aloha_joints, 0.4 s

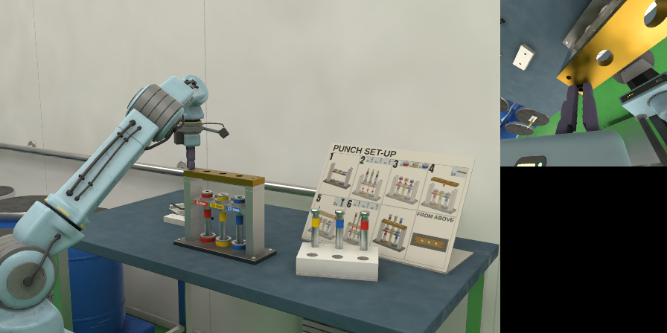R joints 17 46 59 63 -73 108 -147, 647 101 227, 0 0 -100, -56 -83 0, 8. Torso joints 377. Base. Camera -463 -901 497, 80 58 -18, 59 -81 0
[0.292, 0.804, 1.029, 1.105, -1.270, 1.882, -2.571, 0.12, 0.377, 0.000, 0.000, 0.000]

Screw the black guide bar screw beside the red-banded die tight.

[0.252, 0.761, 0.906, 1.112, -1.153, 1.826, -2.321, 0.00, 0.376, 0.000, 0.000, 0.000]
